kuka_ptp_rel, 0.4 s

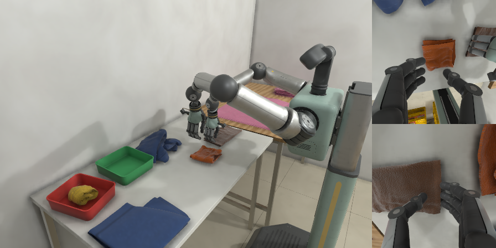R joints 111 -2 -123 75 -70 28 80, 577 -17 39, -1 -12 -99, 10 99 -12, 26, tips 0 -23 145, 23 21 147, 0 21 146, -23 21 147. L joints 131 38 -126 100 -65 36 -123, 546 204 167, -2 -21 -98, -7 -98 21, 36, tips 0 28 145, 23 -26 147, 0 -26 146, -23 -25 146. Torso joints 617. Base. Camera -90 1233 764, 52 -75 -41, -82 -57 0

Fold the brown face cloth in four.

R: PTP_REL {A1 -0.77, A2 -0.18, A3 -0.26, A4 -0.42, A5 0.34, A6 -0.49, A7 -0.03}
R: GRIP(26.3)
L: GRIP(36.6)
